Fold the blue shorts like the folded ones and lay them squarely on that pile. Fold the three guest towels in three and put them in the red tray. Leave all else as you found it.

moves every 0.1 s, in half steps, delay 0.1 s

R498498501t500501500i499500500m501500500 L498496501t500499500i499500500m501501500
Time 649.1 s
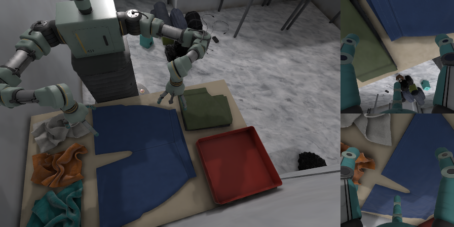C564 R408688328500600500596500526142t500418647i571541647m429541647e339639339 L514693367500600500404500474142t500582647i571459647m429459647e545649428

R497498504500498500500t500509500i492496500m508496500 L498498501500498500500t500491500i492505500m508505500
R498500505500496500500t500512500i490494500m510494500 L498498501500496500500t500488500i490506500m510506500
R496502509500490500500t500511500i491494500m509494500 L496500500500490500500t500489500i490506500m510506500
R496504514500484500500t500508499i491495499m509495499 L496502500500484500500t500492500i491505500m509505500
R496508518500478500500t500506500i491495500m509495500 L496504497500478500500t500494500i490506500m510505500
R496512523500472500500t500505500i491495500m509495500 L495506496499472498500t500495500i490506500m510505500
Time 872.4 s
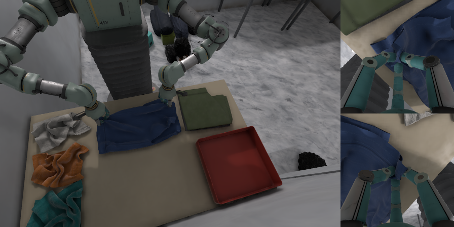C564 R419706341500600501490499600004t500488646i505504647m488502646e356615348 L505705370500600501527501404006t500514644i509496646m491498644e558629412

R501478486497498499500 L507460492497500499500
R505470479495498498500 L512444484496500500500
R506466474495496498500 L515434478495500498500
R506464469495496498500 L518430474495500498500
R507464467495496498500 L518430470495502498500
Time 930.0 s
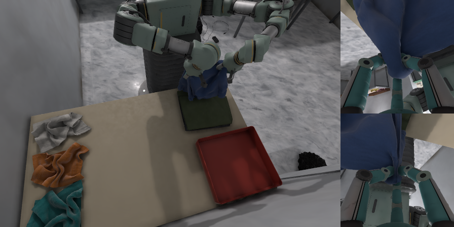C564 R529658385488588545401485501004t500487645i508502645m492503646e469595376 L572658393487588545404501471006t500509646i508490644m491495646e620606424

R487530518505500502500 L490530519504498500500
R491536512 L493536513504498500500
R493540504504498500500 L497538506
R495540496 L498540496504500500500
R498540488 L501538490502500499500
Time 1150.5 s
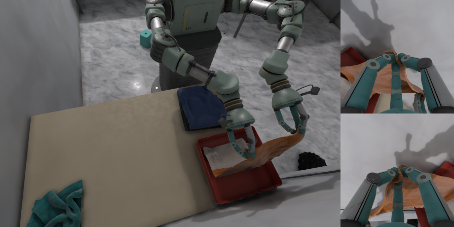C564 R570632280526523406494597522001t500496647i507509648m493507648e498615378 L616630300526523406506403478000t500508647i505494647m495493647e630604419

R489506531508500502500 L492504527507500501500
R489504534 L492504527507500501500
R489504531505500502500 L492506527506500503500
R490506528505500502500 L493506524506500503500
R492508527508500502500 L493508524506500503500
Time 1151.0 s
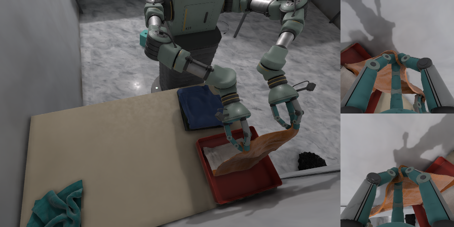C564 R568634287525528407493596527001t500496647i507509648m493507648e492612378 L614631305526528407507404473000t500508647i505494647m495493647e632601421

R492510527508500502500 L494508522507500501500
R491510525508500502500 L492510523507500501500
R491510525508500502500 L494510522507500501500
R493510524508500502500 L493512520508500502500
R493512524508500502500 L494510519508500502500
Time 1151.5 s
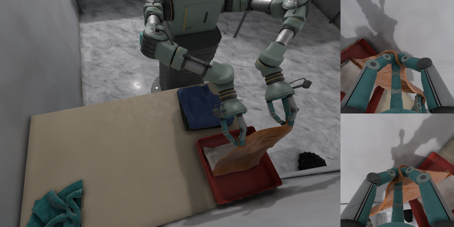C564 R567637292525534409491594532001t500496647i507509648m493507648e489610378 L613634310525533409509406468000t500508647i505494647m495493647e633599423

R493512524506500503500 L493512520508500502500
R493512524506500503500 L494512522508500502500
R494512522505500502500 L495512521
R495508516504500500500 L497508515
L498502508503500501500
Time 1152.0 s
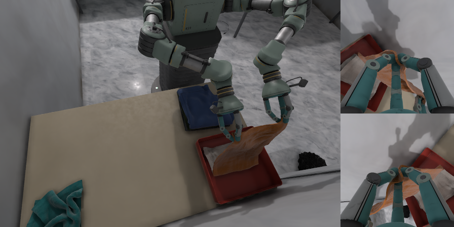C564 R565641297524539411489592537001t500496648i507509648m493507648e487609379 L612638314525539411510408463000t500508647i505494647m495493647e634598424

hold
hold
R499496503
hold
hold
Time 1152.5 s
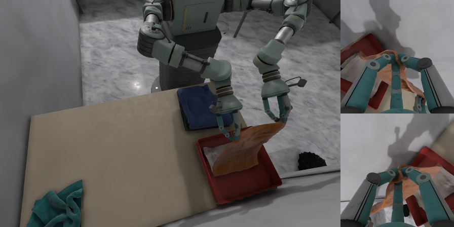C564 R565641298524540412490592539001t500496648i507509648m493507648e486609379 L612638314525540412511408461000t500508647i505494647m495493647e634598424

hold
R499494503 L498496501
hold
hold
hold
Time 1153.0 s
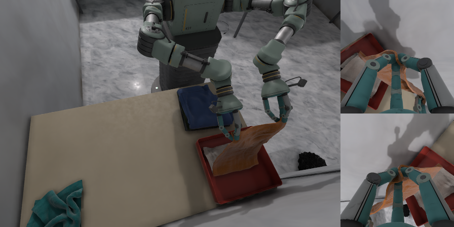C564 R565641298524540412490592538001t500496648i507509648m493507648e486609379 L611638314524540412511408461000t500508647i505494647m495493647e634597424

hold
hold
R499504510503500501500 L499504510
R496510518505500502500 L495508516503500501500
R494512522506500503500 L495512521505500502500
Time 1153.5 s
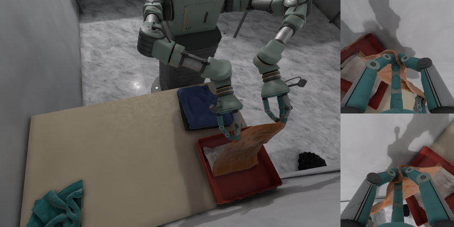C564 R565641298525540412490592539001t500496648i507509648m493507648e486609379 L611638314524540412511408461000t500508647i505494647m495493647e634598424

R493512524506500503500 L494512522508500502500
R492512523508500502500e498496501 L495514521508500502500
R493514524508500502500e498496501 L495514521508500502500
R492512523508500502500e498498501 L494512519508500502500
R493514524508500502500e497502499 L494512519508500502500
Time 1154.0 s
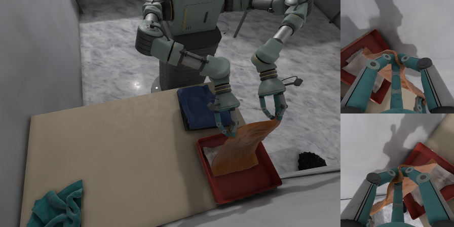C564 R564645302524546414488589544001t500495648i507509648m493507648e485607379 L610642318524545414512411457000t500508647i505494647m495493647e635597425

R492514523508500502500e497502499 L493514520508500502500
R494514522507500501500 L494512522507500501500
R494514522508500502500 L495514521508500502500
R495514523508500502500 L495514521508500502500
R495512523506500503500 L494514519508500502500
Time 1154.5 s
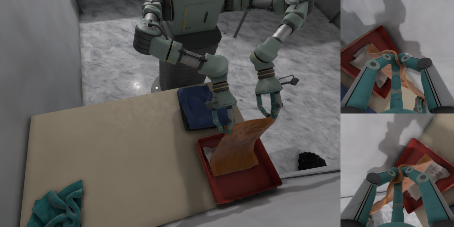C564 R562649307523551417487586549001t500495648i507509648m493507648e483607379 L609646322523551417513414451000t500508647i505494647m495493647e636596426

R494512522506500503500 L494514519508500502500
R494514522508500502500 L494514519507500501500
R494514522508500502500 L493514520507500501500
R494514522507500501500 L494514522508500502500e497500499
R494514522507500501500 L495514521508500502500e497500499
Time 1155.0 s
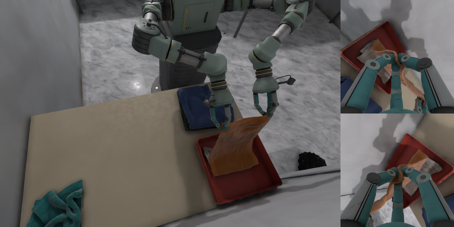C564 R561653312522556420485583554001t500495648i507509648m493507647e482606380 L608650326522556420514417446000t500508647i505494647m495493647e637596427

R494514522508500502500 L495514521506500503500
R494514522508500502500 L493514520508500502500
R494514522508500502500 L494514519508500502500
R494514522506500503500 L496514518507500501500
R494512519505500502500 L495512516505500502500
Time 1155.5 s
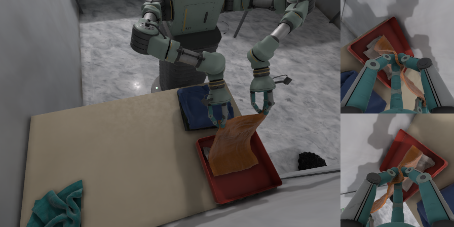C564 R560657316521561424484579559001t500495648i507509648m493507647e481607380 L607654330521561424516421441000t500508647i505494647m495493647e637595427

R497510515505500502500 L497510515505500502500
R498506513 L497506511
R499504510503500501500 L498504508
hold
hold
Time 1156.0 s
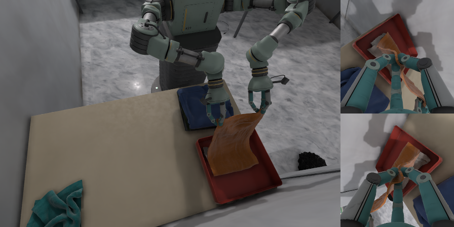C564 R559659319521564426483577562001t500495648i507509648m493507647e480607380 L606657333521564426517423439000t500508647i505494647m495493647e637596428

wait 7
R500496500 L500496500
R501496497 L501498497
R502498492 L502498492
R504498486497500499500 L504498486
R505498479 L506498478497500499500
